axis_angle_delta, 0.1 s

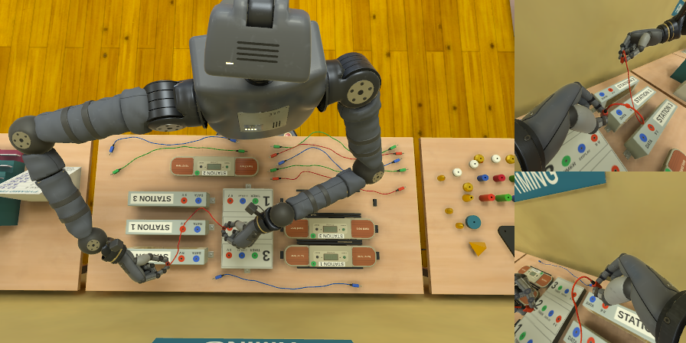R 457 -356 251, -2 73 -68, 100 0 -3, 0, tips 15 37 124, 16 59 125, 7 45 62, -10 43 55, -22 42 51. L 379 -158 203, -34 -62 -71, -87 50 -2, 0, tips 14 -37 124, 16 -58 126, 6 -45 63, -10 -43 56, -22 -42 50. Base. Camera 366 -53 1261, -15 2 -99, 15 99 0

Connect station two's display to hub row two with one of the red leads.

right position: -0.2 -0.1 0.1; rotation: 0.01 -0.99 -0.13 0.1; thumb: 0.1 1.2 -0.4; index: 0.2 -1.4 -0.5; middle: 0.0 0.0 0.0; ring: 0.0 0.0 0.0; little: 0.0 0.0 0.0
left position: -0.1 0.0 0.0; rotation: 0.25 -0.97 0.05 0.1; thumb: 0.3 -1.3 -0.4; index: 0.2 1.4 -0.5; middle: 0.0 0.0 0.0; ring: 0.0 0.0 0.0; little: 0.1 0.1 0.1
base: 0.3 0.0 1.5
